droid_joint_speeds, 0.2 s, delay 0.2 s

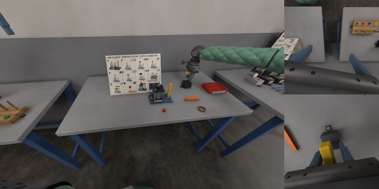R joints 104 45 -109 87 -80 81 -62, 883 -311 88, 0 -1 -100, 98 21 0, 45. L joints 12 121 2 100 123 -99 10, 546 656 448, 0 0 -100, 0 100 0, 110. Torso joints 575. Base. Camera 145 11 503, 76 8 -65, 10 -99 0

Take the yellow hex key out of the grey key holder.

[0.01, 0.01, 0.00, 0.01, 0.00, 0.01, 0.00, 0.99, 0.00, 0.00, 0.00, 0.00, 0.00, 0.00, 0.00, 0.00, 0.000, 0.000, 0.000, 0.00]
